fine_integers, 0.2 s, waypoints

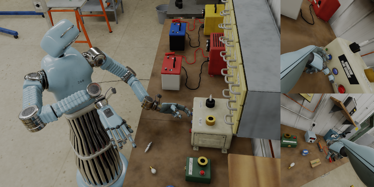R 554 32 347, 0 0 -100, 100 0 0, 2, tips 53 131 76, 32 186 111, 8 113 134, -15 139 131, -40 140 109. L 458 511 77, 98 7 -17, 14 -89 44, 80, tips 16 -41 127, 26 -137 127, 6 -137 127, -9 -64 71, -20 -61 62. Camera 1280 -236 1283, -65 36 -67, 56 82 -10
55447,3241,34698,-22193,-22211,7,212,5349,13125,7601,3162,18648,11074,795,11324,13408,-1510,13887,13118,-3984,13977,10916,45845,51061,7720,21458,5877,18345,8016,1602,-4073,12734,2573,-13747,12737,641,-13731,12717,-948,-6360,7130,-2047,-6068,6243

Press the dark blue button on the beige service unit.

55536,3384,34664,-22200,-22217,17,0,3549,12062,8487,3200,16855,12578,630,6234,7514,-1004,5844,6423,-2108,5652,6280,46035,51410,7647,21444,5816,18342,8434,1601,-4056,12723,2689,-14605,12600,637,-13749,12718,-966,-6347,7105,-1964,-6049,6229
